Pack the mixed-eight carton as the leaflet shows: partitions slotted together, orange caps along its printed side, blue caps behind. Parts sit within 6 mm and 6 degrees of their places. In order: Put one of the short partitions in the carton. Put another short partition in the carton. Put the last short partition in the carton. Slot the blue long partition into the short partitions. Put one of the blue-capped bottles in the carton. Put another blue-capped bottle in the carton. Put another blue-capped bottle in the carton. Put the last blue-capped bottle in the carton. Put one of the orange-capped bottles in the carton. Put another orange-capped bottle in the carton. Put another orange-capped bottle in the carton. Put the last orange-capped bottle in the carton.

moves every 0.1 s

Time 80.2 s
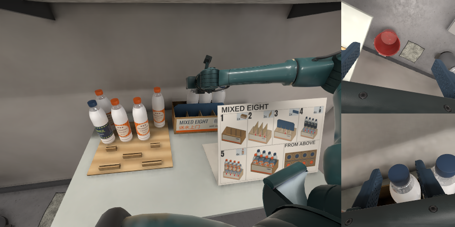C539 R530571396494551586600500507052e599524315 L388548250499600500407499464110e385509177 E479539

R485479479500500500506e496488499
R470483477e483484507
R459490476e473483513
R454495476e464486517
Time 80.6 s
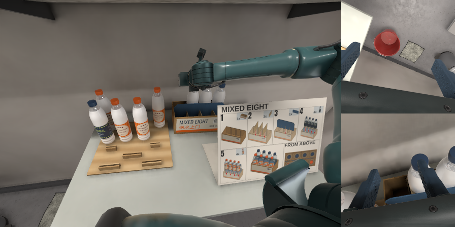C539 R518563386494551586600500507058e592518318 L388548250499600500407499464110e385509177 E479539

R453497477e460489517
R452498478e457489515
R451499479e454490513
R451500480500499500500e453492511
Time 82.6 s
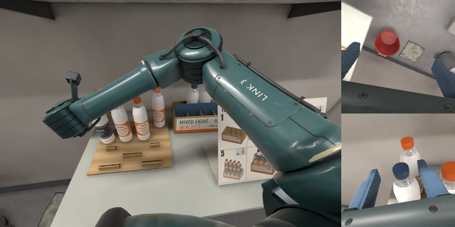C539 R426563348462533587592500540058e515518319 L388547250499600500407499464110e385509177 E479539

hold
R500500500
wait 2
R500501501
hold
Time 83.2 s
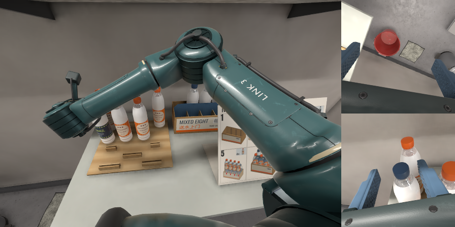C539 R426563348462533587592500540058e516518319 L388547250499600500407499464110e385509177 E479539

hold
hold
R499504504500499500496
R496510509
R493516515500500500500
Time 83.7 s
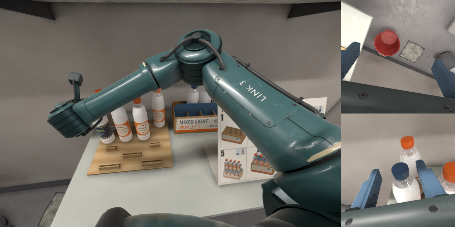C539 R426565350461533586591500541054e515519319 L388547250499600500407499464110e385509177 E479539

R492518518e494512500
R493516516e494510499
R495510511500500500460
R497506506500500500460
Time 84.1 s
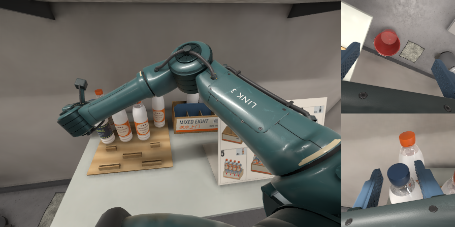C539 R423571356462533586591500540050e513524319 L388548250499600500407499464110e385509177 E479539

R499502503500500500460
R500501501500500500464
hold
hold
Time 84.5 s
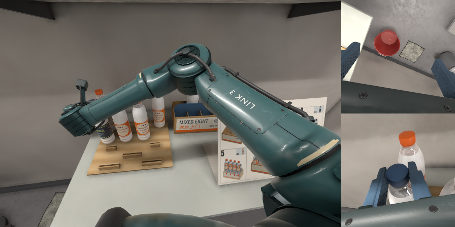C539 R422572357462533586591500540031e513524319 L388547250499600500407499464110e385509177 E479539

R500490500
R500479499
R504468491501501501500
R511468480501503501500
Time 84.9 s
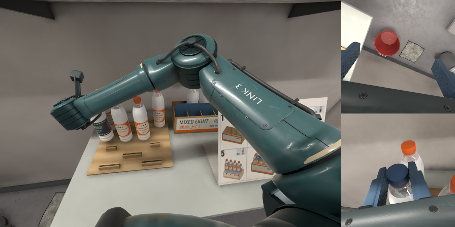C539 R424564354463533587592500540031e514520319 L388547250499600500407499464110e385509177 E479539

R519473468501503501500
R527481461e512477498
R536492461500499501500e518480502
R542498467501497500500e526485507
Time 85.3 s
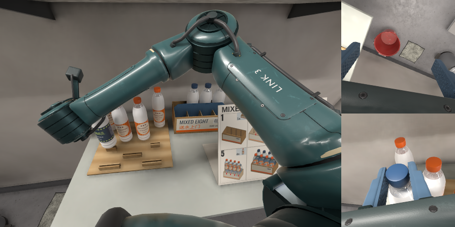C539 R434558341463533587592500539031e520512319 L388548250499600500407499464110e385509177 E479539

R547503478501494500500e536489511
R550504490501493501500e546491513
R553502504e552492512
R553500514e554495509
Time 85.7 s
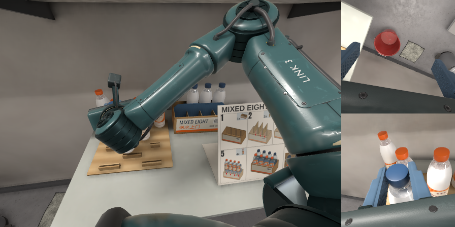C539 R455560336456532584589500546031e538508324 L388548250499600500407499464110e385509177 E479539

R552497522500501500500e558497505
R550495526e560498500
R546495530500501500500e559501496
R541497534500503500500e552504494
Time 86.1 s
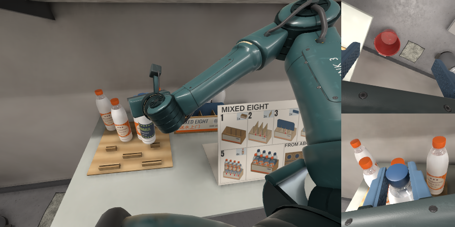C539 R478558349457533584589500545031e563507324 L388548250499600500407499464110e385509177 E479539

R536497540501507500500e539506494
R532494543501512500500e525504495
R527482537500514500500e515497494
R524468530500514500500e511488491
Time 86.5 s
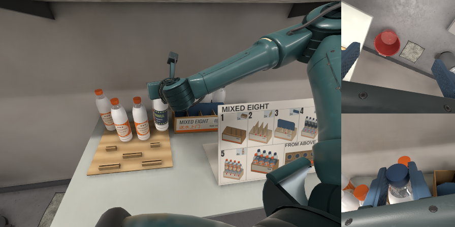C539 R489555364470533589595500532031e575508321 L388547250499600500407499464110e385509176 E479539

R523458525501514501500e509483488
R524457525501515501500e506484489
R523465529501516501500e499488493
R522476535501517500500e491493499
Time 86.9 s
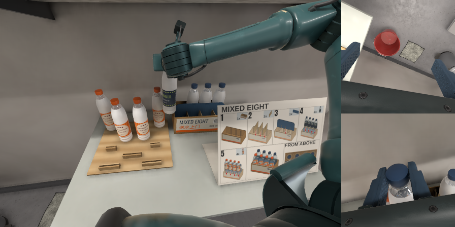C539 R500538377493533594600500507031e578502317 L388548250499600500407499464110e385509177 E479539

R517487543500518500500e481498505
R512493547500518500500e474502510
R511503541501516500500e475506511
R514510531501514500500e481508509
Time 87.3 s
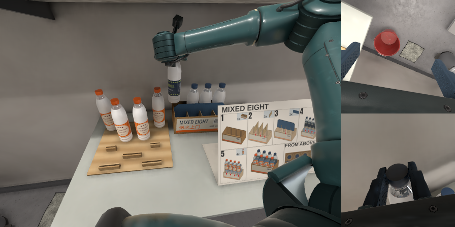C539 R506538396517532593598500482031e569503321 L388548250499600500407499464110e385509176 E479539

R517514518500511500500e490508506
R517513508500508500500
R511508502500504500500
hold
